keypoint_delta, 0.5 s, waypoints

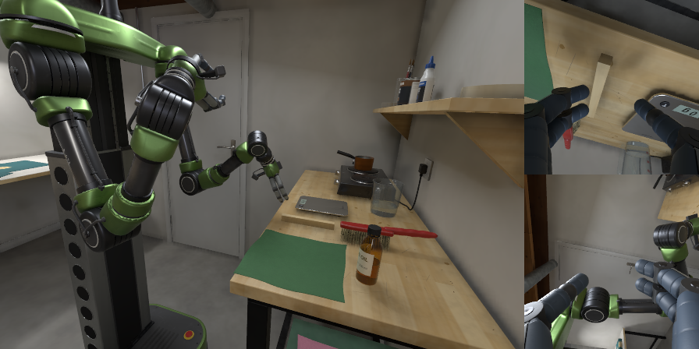R -125 -57 643, 27 0 96, 28 96 -8, 52, tips 0 -35 145, 12 34 146, -12 34 146. L 97 323 897, 44 88 -19, 14 14 98, 50, tips 0 34 146, 12 -33 146, -12 -33 146. Base. Camera 1318, 1 26 97, 100 -4 0

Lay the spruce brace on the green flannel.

R529576564652454365632448397t500501500i500499500m500498500 L507501490496502509489507501t500500500i500500500m500500500 B500500500
